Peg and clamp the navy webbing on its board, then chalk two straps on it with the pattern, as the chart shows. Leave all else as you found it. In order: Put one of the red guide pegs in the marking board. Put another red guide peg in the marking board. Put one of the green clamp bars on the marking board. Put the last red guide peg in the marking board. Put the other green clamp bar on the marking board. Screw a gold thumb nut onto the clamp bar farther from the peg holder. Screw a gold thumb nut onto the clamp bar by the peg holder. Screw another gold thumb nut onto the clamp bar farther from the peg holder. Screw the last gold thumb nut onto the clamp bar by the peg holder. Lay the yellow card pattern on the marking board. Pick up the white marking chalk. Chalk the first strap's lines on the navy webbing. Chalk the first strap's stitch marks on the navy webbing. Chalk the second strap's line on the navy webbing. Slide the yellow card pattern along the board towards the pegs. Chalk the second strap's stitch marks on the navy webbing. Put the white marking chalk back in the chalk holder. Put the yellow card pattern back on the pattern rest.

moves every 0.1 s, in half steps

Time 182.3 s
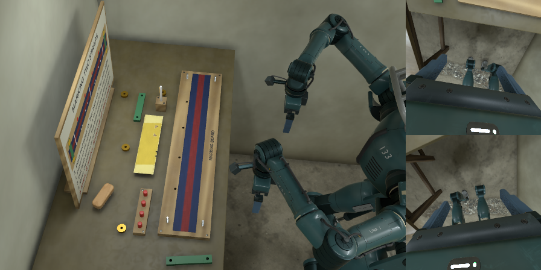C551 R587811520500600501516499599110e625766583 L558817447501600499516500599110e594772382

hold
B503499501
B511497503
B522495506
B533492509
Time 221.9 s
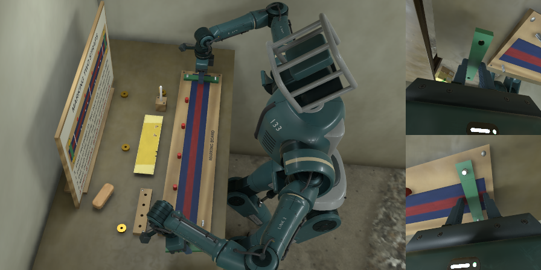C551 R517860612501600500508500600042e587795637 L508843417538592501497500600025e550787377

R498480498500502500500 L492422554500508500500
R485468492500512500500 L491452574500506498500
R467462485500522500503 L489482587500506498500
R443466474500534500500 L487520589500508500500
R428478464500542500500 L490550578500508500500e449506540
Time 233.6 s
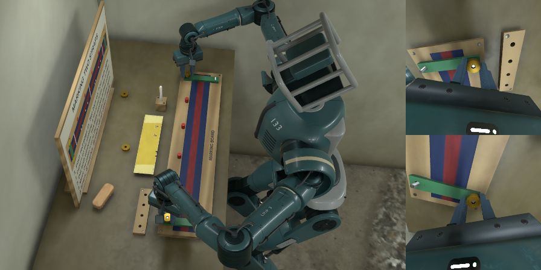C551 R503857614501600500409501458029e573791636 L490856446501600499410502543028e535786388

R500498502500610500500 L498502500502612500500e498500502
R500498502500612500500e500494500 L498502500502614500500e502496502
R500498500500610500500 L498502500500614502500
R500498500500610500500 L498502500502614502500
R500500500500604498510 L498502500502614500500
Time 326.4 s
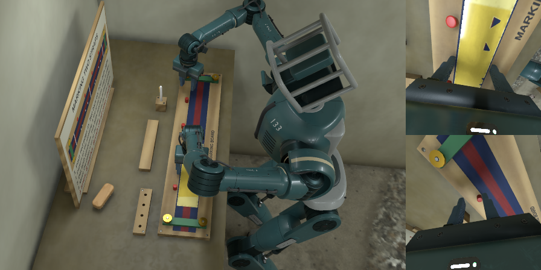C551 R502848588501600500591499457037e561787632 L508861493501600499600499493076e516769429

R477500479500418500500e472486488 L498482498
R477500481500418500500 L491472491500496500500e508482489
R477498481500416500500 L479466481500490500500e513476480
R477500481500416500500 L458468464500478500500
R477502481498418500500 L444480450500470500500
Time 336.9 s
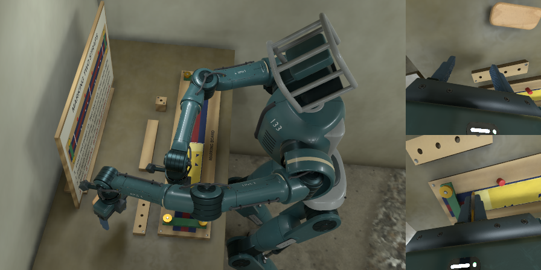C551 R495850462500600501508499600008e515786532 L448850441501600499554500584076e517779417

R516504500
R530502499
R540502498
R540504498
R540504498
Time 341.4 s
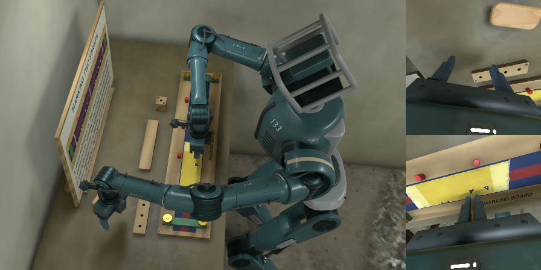C551 R512849506500600501508499600008e513779579 L448850441501600499554500584076e517779417

R500514488
R500510502
R499504506
R497502505
R496502501
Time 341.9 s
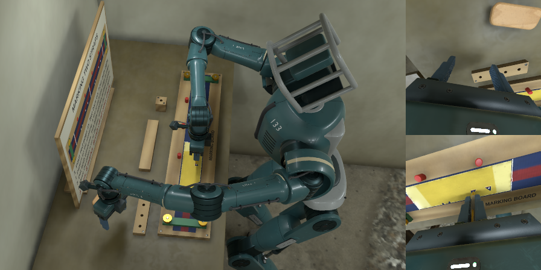C551 R512850505500600501508499600008e513780578 L448850442501600499554500584076e517779417

R500502498
R502502498
R502496498
R501490496
R502488484
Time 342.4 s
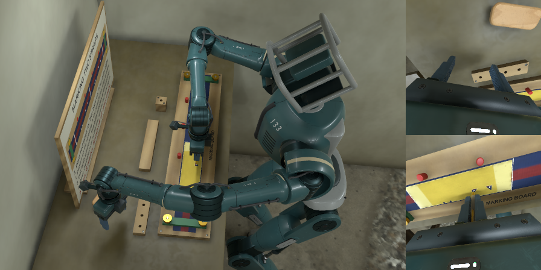C551 R512849504500600501508499600008e513780577 L448850442501600499554500584076e517779417

R504490463
R509494438
R512498421
R511504427
R508506446
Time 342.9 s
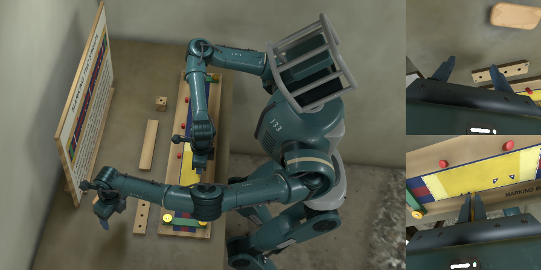C551 R514848489500600501508498600008e511780562 L448850441501600499554500584076e517779417

R504510473
R501514492e500498488
Re500498500
R502504500
R510502500
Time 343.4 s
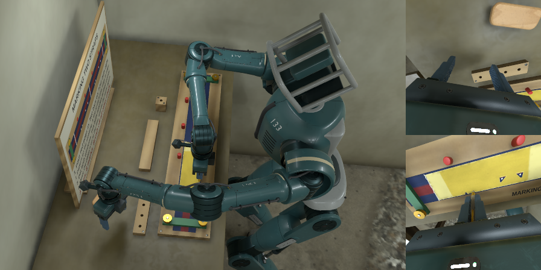C551 R514850486500600501508499600008e511781558 L448850442501600499554500584076e517779417

R516502500
R514496500
R506490497
R491490481
R481496467
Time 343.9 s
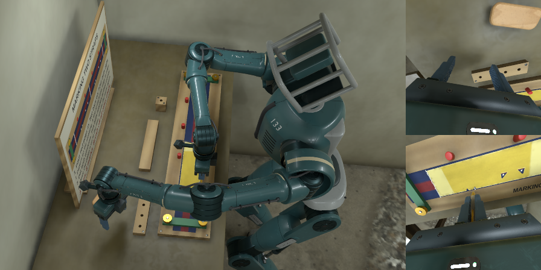C551 R515849483500600501508499600008e511780557 L448850442501600499554500584076e517779417

R484506474
R492512489
R500510500
R502504500
R510502499
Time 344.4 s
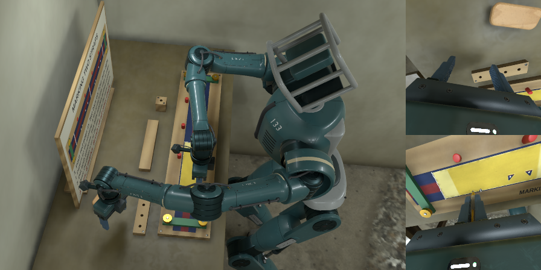C551 R514850481500600501508499600008e511781554 L448850442501600499554500584076e517779417

R516502500
R514496500
R506490501
R502490500
hold
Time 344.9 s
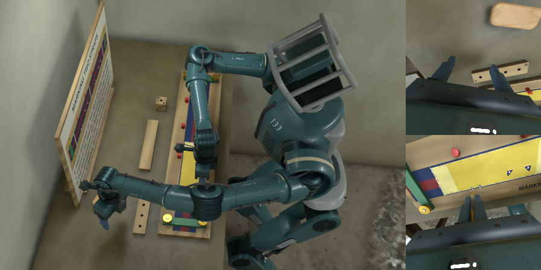C551 R516849481500600501508499600008e511780553 L448850442501600499554500584076e517779417

hold
hold
R499486504 L511500506500506500500
R498474514 L526500514500514500500
R497462537 L548500525500526500500
R497460559 L568502534500536500500
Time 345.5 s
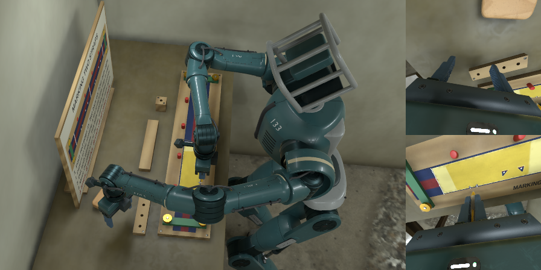C551 R516844484500600501508499600008e511778557 L454850444501600499562500579076e519777413

R493468586 L581502540500544500500e527472462
R491482602 L589502543500546500500e525472468
R491492613 L594502546500548500500e524474472
R491496615 L594504548502550498500e519486477
R489498615 L592502547502550498500e516486483
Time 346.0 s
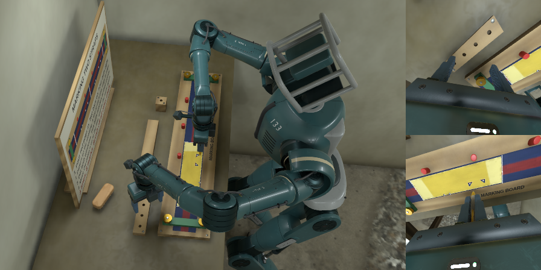C551 R514839510500600500508500600008e516776584 L477851455501600499588500547076e525771405

R489498615 L592502547500550498503
R491498615e556506603 L592502545500548498500
R491498615e566506601 L590504545500548500500
R489498615e573510594 L583506542502544500500
R489498615e580516589 L572508536500538498500
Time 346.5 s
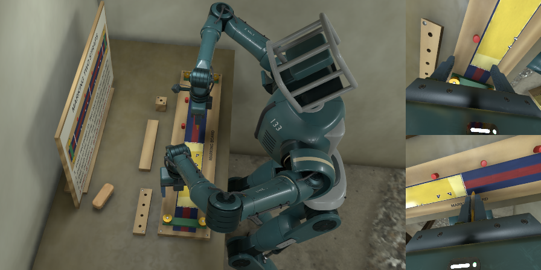C551 R512839539500600500508500600008e531778611 L500852467501600499600500506079e527768404

R489496615e585520582 L548508525500526498500
R491496615e588520572 L528508514500514500500
R491496613e588518561 L513506506500506500500
R491498613
R489498615
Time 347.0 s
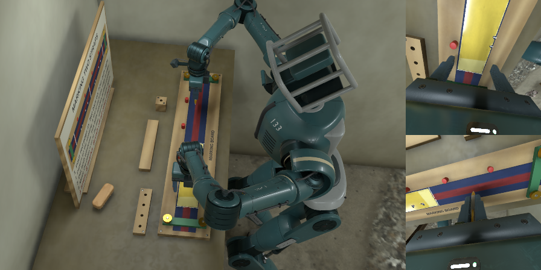C551 R510838569501600500508500600008e555783629 L507853470501600499600499492079e526768405

R489498613
R490498611
R491498602
R494498580
R495498549
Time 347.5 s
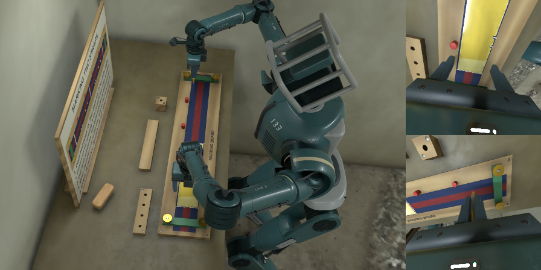C551 R508838596501600500508500600008e571789635 L507853470501600499600499493079e526768405

R497498523
R499500508
hold
hold
L500508500500500500497
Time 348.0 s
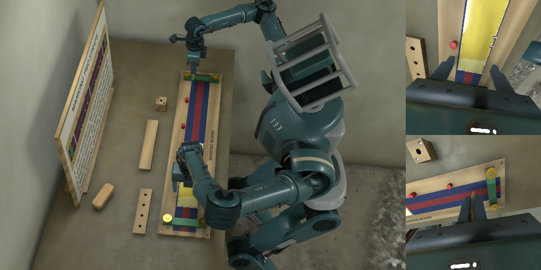C551 R508838599501600501508499600008e572789635 L507853470501600499600499493079e526768405

L500518500500500500496
L500526500
L500528500
L498524500
L500520500
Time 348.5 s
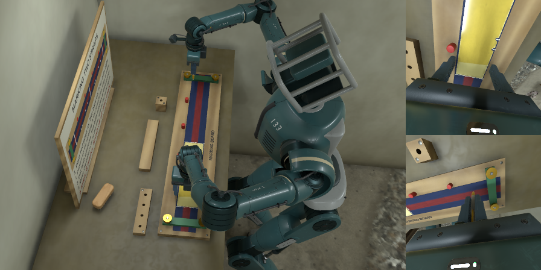C551 R508838599501600501508499600008e572789635 L507859470501600499600499493075e524771406

L500512500
L500508500
L500504500
hold
hold
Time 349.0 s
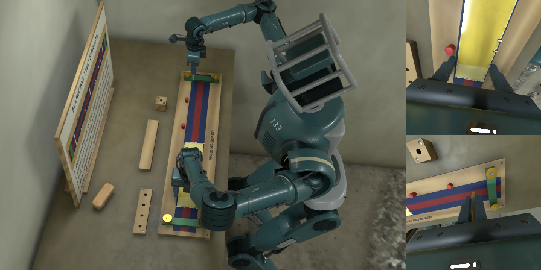C551 R508838599501600501508499600008e572789635 L507861470501600499600499493075e524772406

L500500500502500500497
hold
L500500500500500500497
hold
hold
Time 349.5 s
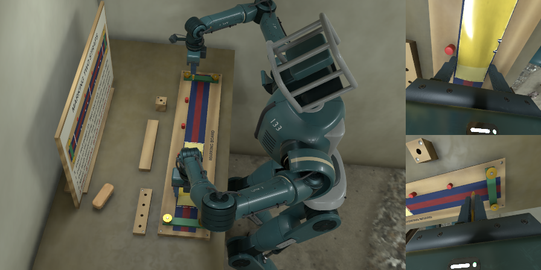C551 R508838599501600501508499600008e572789635 L507861470501600499600499493070e524772406

hold
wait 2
L500492500
L500480502
L500468514
L503462530
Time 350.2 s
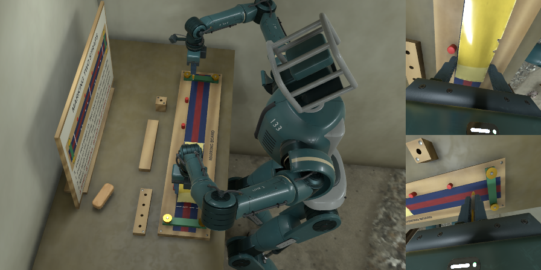C551 R508838599501600501508499600008e572789635 L507856472501600499600499493070e524770406

L502468556e483478545
L505480576e472482569
L506490594e466492584
L507498602e465502592
L507500602e472502595
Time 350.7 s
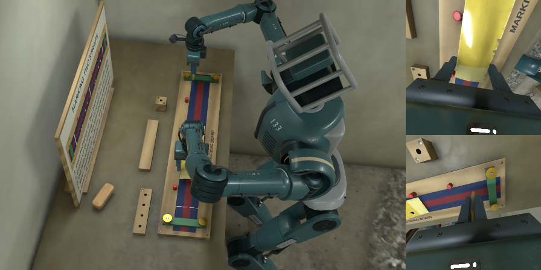C551 R508837599501600501508499600008e572789635 L508852494501600499600499493070e517767424

L508500606e476508597
L508500604e484508595
L508500606e489514599
L506500604e496512596
L507500602
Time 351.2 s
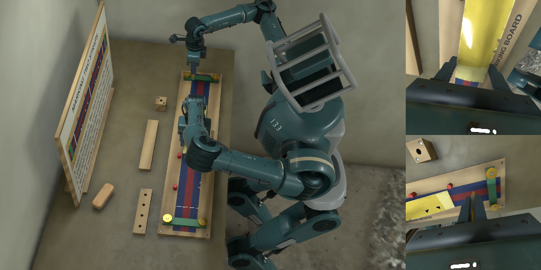C551 R508838599501600501508499600008e572789635 L510852521501600498600499493070e514770449

L507500598
L507500588
L504500566
L502500542
L499500520
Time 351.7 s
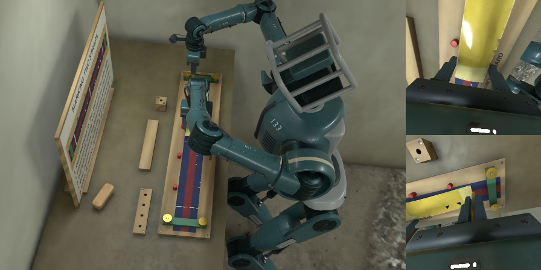C551 R508838599501600501508499600008e572789635 L511852538500600498600499493070e516775467

hold
hold
hold
hold
hold
L502510500e501500504
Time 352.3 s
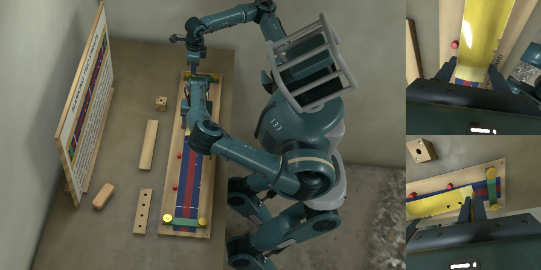C551 R508838599501600501508499600008e572789635 L511853539500600499600500493070e516775468

L502520500e501504504
L502526500e499512504
L500526500e499512504
L500522500
L500520500
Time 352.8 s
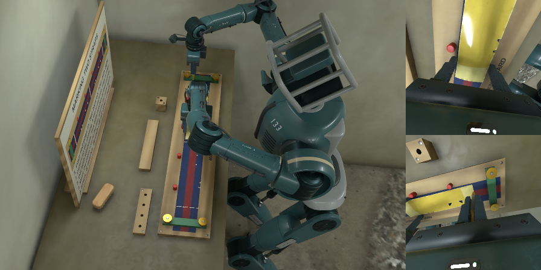C551 R508838599501600501508499600008e572789635 L511859539500600499600500493070e516777469

L500516500
L500512500
hold
hold
hold
R500510500 L498500500500500500506
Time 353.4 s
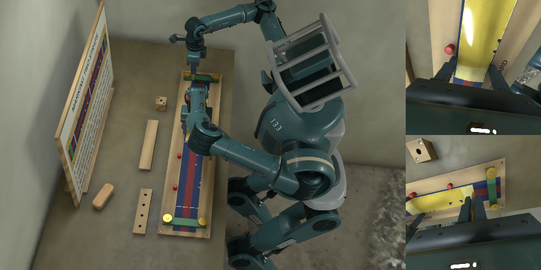C551 R508838599501600501508499600008e572789635 L512861539500600499600500493070e515779470

R498520500 L498498500
R500530500 L500490500
R500534500 L502480498
R500532500 L502468486500502500500
R500526500 L504460471
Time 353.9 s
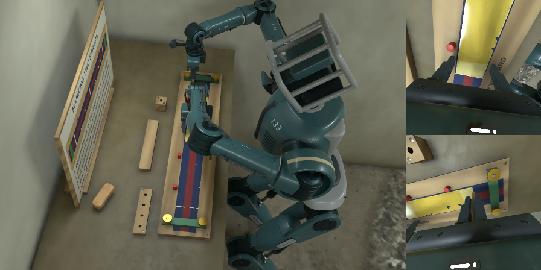C551 R508845599501600501508499600008e572790636 L512857538500600499600500492076e515776468

R500514500 L508458446500502500500e496460446
L515462425500504500500e495460428
L517468410500506498500e497462413
L518472402500506498500e502466405
L517474398e509466401
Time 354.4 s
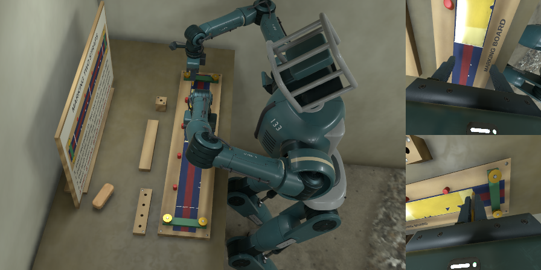C551 R508846599501600501508499600008e573790636 L515848518501600499599499489076e515767448

L517476400500504500500
L518476404498506500500
L515478413498506498500
L512482433
L508490456500502500500
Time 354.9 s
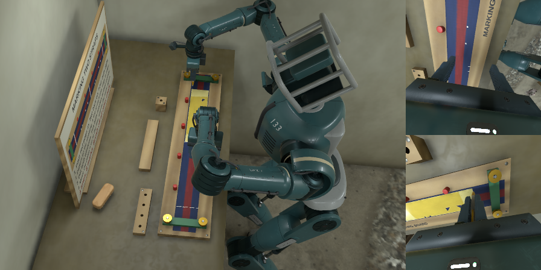C551 R508846599501600501508499600008e573791636 L519842497501600499599499485076e519762425

L503496479
hold
hold
L500500502
hold
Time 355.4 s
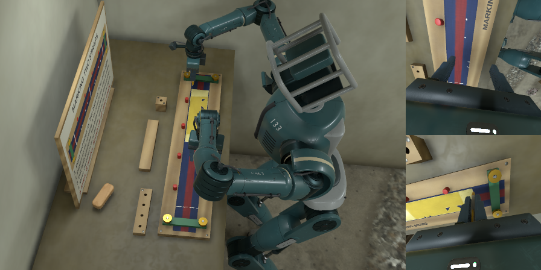C551 R508846599501600501508499600008e573791636 L520841493501600499599499484076e520762422

hold
R496510501
R490520501
R492524501
R496518501
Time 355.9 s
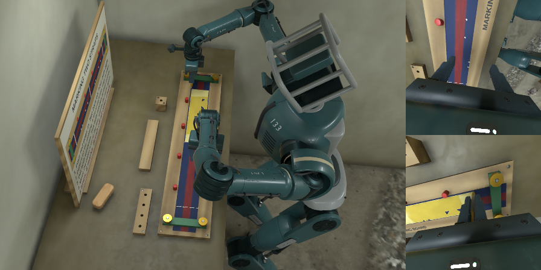C551 R507850599501600501508499600008e571791635 L520841493501600499599499484076e520762423

R500510500
R504504499
R516504498
R532504497
R540504498
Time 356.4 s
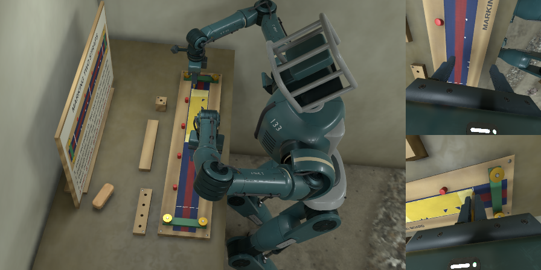C551 R511850599500600501508499600008e574791636 L520841493501600499599499484076e520762423

R542504498
R542504498
R542504498
R542504498
R542504498
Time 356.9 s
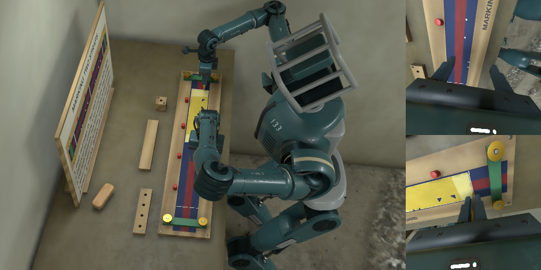C551 R520850598500600501508499600008e583793637 L520841493501600499599499484076e520762423

R542504498
R540502498
R526496496
R507490491
R488482475
